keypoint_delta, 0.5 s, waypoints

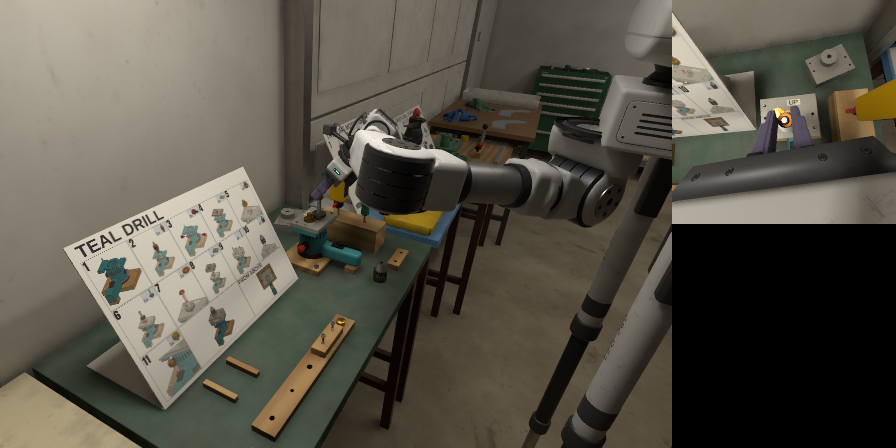R -20 399 915, -55 80 21, 35 -1 94, 19. Base. Camera 593, 3 47 88, 100 -5 0

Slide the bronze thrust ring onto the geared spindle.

R500513500507499518493500481 B500500500
